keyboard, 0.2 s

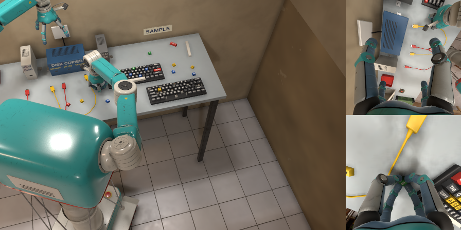R -315 1362 1061, 0 100 0, 98 0 21, 12, tips 0 -13 122, 12 0 121, 0 12 121, -13 0 121. L -499 1073 1153, 0 100 0, 97 0 -26, 126, tips 0 73 123, 73 0 123, 0 -73 123, -73 0 123. Base. Camera 2194, 4 83 55, 100 -5 0

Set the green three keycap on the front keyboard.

R> d2 r20 e1 x12
